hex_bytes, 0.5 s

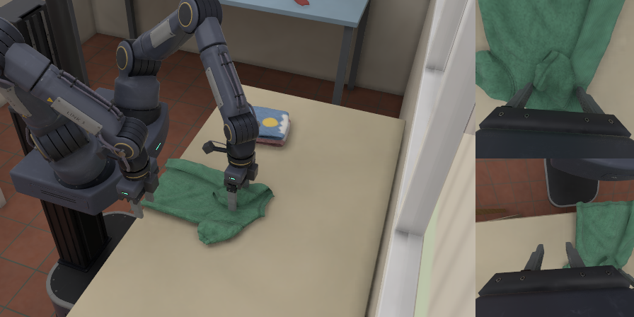R -214 891 850, 2 100 8, 36 -8 93, 44. L 19 970 970, -1 100 -2, 36 2 93, 89. Base. Camera 996, 1 65 76, 100 -2 0

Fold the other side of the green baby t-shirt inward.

8618DF86580782D80599B8017716877E97FD8003DF800800800
